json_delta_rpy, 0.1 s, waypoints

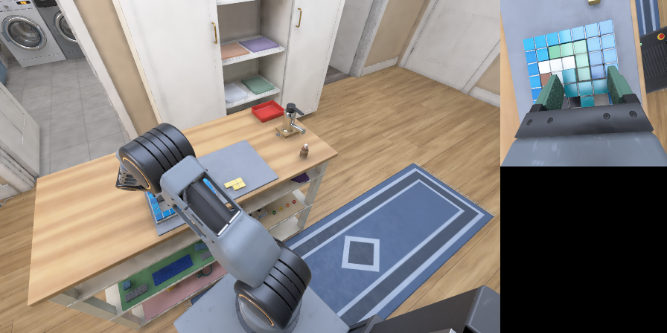R 526 -26 864, -13 -65 -74, -98 20 0, 72. Base. Camera -1 113 1514, 50 -45 -74, -67 -74 0

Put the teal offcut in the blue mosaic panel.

{"arm": {"position": {"x": 0.7, "y": -0.7, "z": -2.6}, "rotation": {"roll": 0.4, "pitch": 0.3, "yaw": -0.5}, "grip": 0.66}, "base": {"forward": 0.3, "left": 0.0, "turn_left": 0.0}}
